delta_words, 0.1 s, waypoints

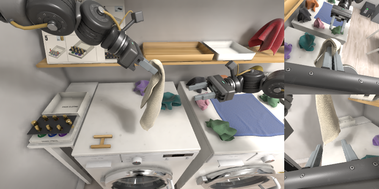R 211 312 367, -97 23 -5, -5 0 100, 50. L 36 200 355, 74 66 13, 17 0 -98, 3. Base. Head -3 41. Camera 557, 0 66 75, 100 0 0

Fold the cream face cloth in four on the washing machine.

R right 2 down 7 tipleft 1 L right 0 tipright 1 close 2 B500500500 E505497
